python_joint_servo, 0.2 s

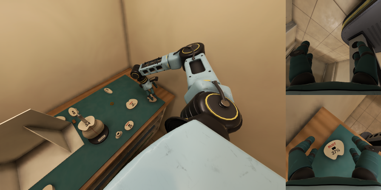R joints 95 63 -124 92 85 -94 -101, 373 -450 937, -42 -36 -83, -65 76 0, 90, tips 19 -53 131, 19 53 131, -19 53 131, -19 -53 131. L joints -7 20 -83 24 -85 21 -60, -78 289 505, -42 -12 -90, 62 -76 -19, 112, tips 19 66 131, 19 -66 131, -19 -66 131, -19 66 131. Torso joints 783. Base. Head -46 50. Camera 105 -56 1478, 44 -46 -77, -72 -70 0
right.servo_j([1.662, 1.095, -2.165, 1.600, 1.480, -1.635, -1.764])
right.gripper.move(0.090)
right.move_thumb(0.019, -0.053, 0.131)
right.move_index(0.019, 0.053, 0.131)
right.move_middle(-0.019, 0.053, 0.131)
right.move_ring(-0.019, -0.053, 0.131)
left.servo_j([-0.127, 0.354, -1.443, 0.410, -1.484, 0.364, -1.044])
left.gripper.move(0.112)
left.move_thumb(0.019, 0.066, 0.131)
left.move_index(0.019, -0.066, 0.131)
left.move_middle(-0.019, -0.066, 0.131)
left.move_ring(-0.019, 0.066, 0.131)
torso.move(0.783)
base.move(0.000, 0.000, 0.000)
head.move(-0.797, 0.880)

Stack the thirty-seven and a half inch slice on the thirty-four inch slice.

right.servo_j([1.619, 1.071, -2.168, 1.566, 1.481, -1.596, -1.757])
right.gripper.move(0.091)
right.move_middle(-0.019, 0.054, 0.131)
left.servo_j([-0.127, 0.354, -1.444, 0.412, -1.485, 0.364, -1.043])
